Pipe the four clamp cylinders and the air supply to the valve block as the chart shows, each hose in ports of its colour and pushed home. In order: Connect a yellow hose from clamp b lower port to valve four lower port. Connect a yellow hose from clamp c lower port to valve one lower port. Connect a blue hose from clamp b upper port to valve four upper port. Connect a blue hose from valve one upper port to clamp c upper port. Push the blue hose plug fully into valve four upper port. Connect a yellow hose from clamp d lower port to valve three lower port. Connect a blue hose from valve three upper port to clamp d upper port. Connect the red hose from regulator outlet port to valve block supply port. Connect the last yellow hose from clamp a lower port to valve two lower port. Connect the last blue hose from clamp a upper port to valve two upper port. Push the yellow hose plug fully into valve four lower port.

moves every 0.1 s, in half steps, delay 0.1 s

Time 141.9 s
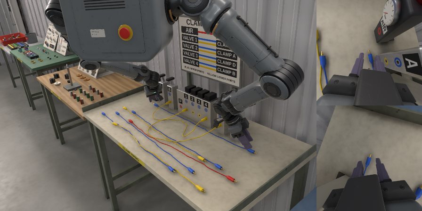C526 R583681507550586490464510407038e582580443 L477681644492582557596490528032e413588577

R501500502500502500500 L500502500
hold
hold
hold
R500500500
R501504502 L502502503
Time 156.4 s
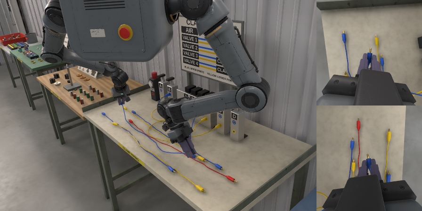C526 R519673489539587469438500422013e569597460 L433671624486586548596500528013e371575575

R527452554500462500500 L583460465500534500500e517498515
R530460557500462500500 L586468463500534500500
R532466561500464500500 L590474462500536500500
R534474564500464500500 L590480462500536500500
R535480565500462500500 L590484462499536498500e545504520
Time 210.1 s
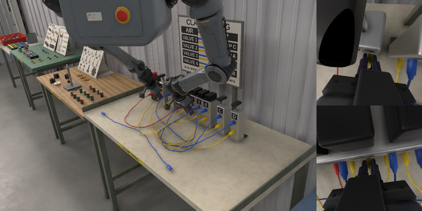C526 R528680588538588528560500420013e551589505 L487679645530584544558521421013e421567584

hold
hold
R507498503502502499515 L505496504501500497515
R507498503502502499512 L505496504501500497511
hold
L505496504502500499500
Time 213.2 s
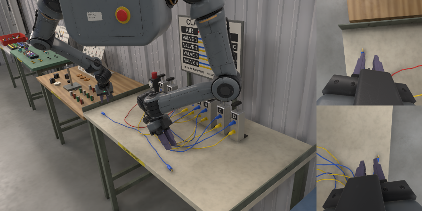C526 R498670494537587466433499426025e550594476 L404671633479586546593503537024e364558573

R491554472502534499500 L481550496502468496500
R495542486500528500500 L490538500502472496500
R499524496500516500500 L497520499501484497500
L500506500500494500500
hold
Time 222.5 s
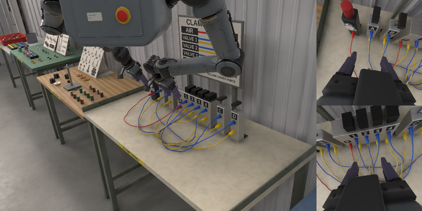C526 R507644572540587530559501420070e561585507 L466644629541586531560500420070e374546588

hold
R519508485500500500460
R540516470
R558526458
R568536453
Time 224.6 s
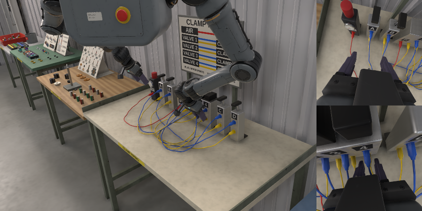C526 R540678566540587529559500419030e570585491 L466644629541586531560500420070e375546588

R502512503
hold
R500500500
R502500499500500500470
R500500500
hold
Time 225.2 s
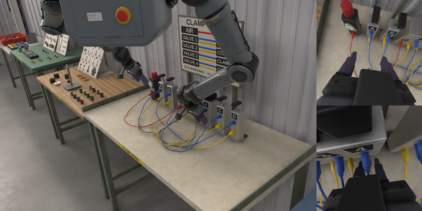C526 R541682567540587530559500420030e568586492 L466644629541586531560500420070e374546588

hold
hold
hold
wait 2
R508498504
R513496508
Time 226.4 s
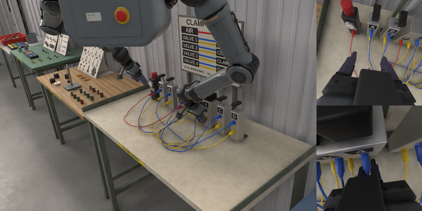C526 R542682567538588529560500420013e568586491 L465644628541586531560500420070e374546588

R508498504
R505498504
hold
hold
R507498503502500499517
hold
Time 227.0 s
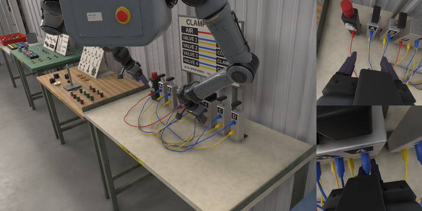C526 R541682567539587529559500420013e568586491 L466644629541586531560500420070e374546588

hold
R505498504501502497500
hold
hold
R498494497
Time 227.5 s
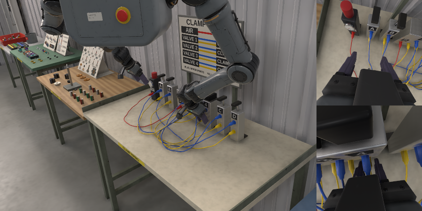C526 R542682568540587530559500419030e568586492 L466644629541586531560500420070e374546588

R494480495
R487460492
R481438486
R475420481
R467410477
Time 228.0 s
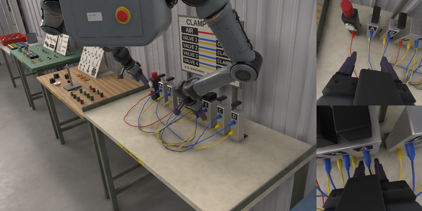C526 R540675566540587530559500419030e572584490 L466644629541586531560500420070e374546588

R460410470
R453416464
R452426465500500500540
R457442469
R466460475e500494517
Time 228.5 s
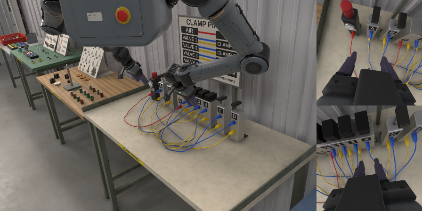C526 R528650557540587530559501419030e579579493 L466644629541586531560500420070e374546588

R476478483
R488490489
R495496496
hold
hold
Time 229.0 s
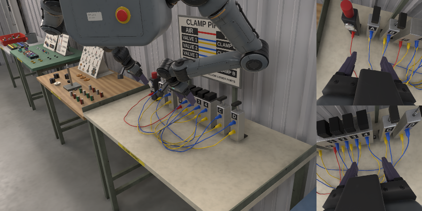C526 R523644553540587530559501419070e579578496 L466644629541586531560500420070e375546588

hold
hold
hold
hold
hold
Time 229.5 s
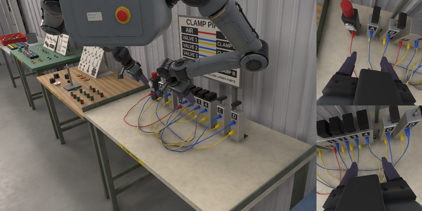C526 R522644553540587530559501419070e579578496 L466644629541586531560500420070e375546588

hold
hold
hold
hold
hold
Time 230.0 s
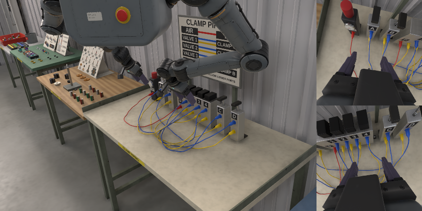C526 R522644553540587530559501419070e579578496 L466644629541586531560500420070e375546588

done
